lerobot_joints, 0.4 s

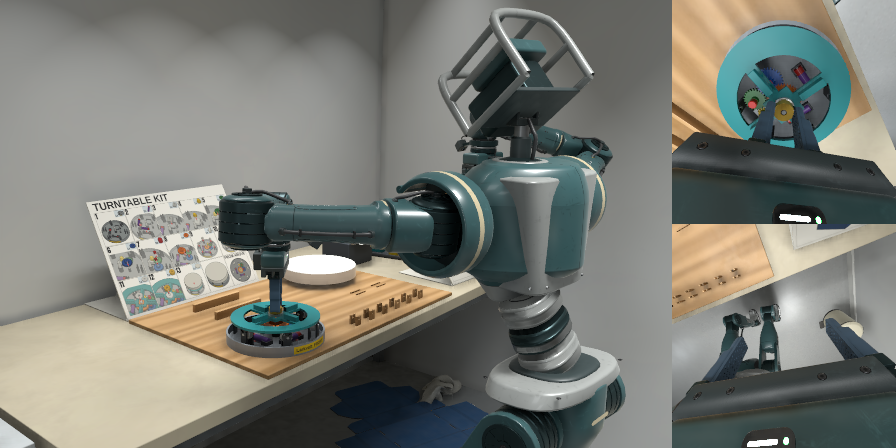R joints 123 73 -91 126 -63 109 -123, 306 -293 263, -1 0 -100, 0 -100 0, 110. L joints 97 60 -101 111 -88 84 96, 424 271 88, 0 0 -100, -71 70 0, 25. Torso joints 384. Base. Camera -618 1082 531, 71 -67 -20, -69 -73 1
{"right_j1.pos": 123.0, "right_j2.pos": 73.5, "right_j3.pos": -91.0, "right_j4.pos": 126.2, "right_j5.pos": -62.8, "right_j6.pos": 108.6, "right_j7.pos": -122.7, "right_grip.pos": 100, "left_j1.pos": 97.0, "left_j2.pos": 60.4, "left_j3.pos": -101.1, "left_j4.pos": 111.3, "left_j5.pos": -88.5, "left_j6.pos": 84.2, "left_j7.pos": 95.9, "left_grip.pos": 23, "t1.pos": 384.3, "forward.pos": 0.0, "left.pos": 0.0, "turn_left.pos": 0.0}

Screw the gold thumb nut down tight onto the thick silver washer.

{"right_j1.pos": 123.0, "right_j2.pos": 73.5, "right_j3.pos": -91.0, "right_j4.pos": 126.2, "right_j5.pos": -62.9, "right_j6.pos": 108.5, "right_j7.pos": -122.7, "right_grip.pos": 100, "left_j1.pos": 95.2, "left_j2.pos": 60.7, "left_j3.pos": -98.9, "left_j4.pos": 111.5, "left_j5.pos": -89.4, "left_j6.pos": 84.7, "left_j7.pos": 45.8, "left_grip.pos": 0, "t1.pos": 384.5, "forward.pos": 0.1, "left.pos": 0.0, "turn_left.pos": 0.0}
